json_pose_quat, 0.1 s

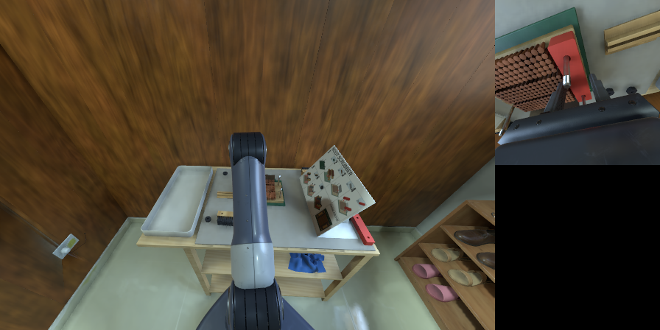R 485 -414 877, 22 -26 -94, 77 64 0, 47. Base. Camera 0 89 1566, 54 -58 -61, -73 -68 0
{"arm": {"position": [0.485, -0.414, 0.877], "rotation": [0.157, 0.416, 0.893, -0.073], "gripper": 0.047}, "base": [0.000, 0.000, 0.000]}

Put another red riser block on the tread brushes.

{"arm": {"position": [0.478, -0.415, 0.882], "rotation": [0.160, 0.425, 0.888, -0.069]}}
